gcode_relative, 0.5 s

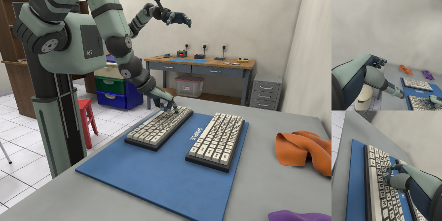R 465 -165 37, 3 1 -100, 85 52 3, 0, tips 27 66 79, 25 96 100, 5 34 54, -8 32 49. L 444 223 344, 22 -88 -42, -98 -20 -10, 81, tips 13 10 103, 18 -89 104, 3 -89 105, -11 -90 102. Base. Camera 620 -776 311, -21 90 -37, 97 23 0

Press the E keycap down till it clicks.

T1 G91 G1 X-0.7 Y-1.5 Z-8.3 A0.0 B0.0 C0.0 S0.4
T2 G91 G1 X-0.3 Y-0.3 Z0.2
